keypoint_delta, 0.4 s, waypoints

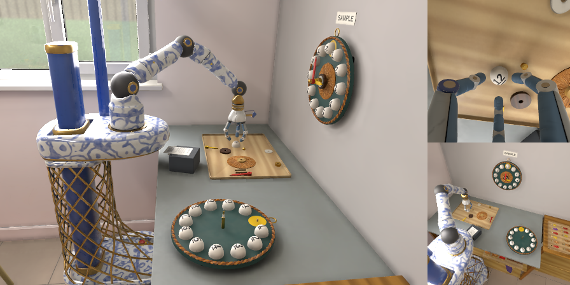R 132 607 1551, 0 100 0, -24 0 -97, 53, tips 0 -35 146, 30 18 146, -30 17 147. Base. Camera 660, 1 38 92, 100 -3 0

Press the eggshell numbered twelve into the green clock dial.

R502528500501499504499499495t500500500i500500500m500500500 B500500500
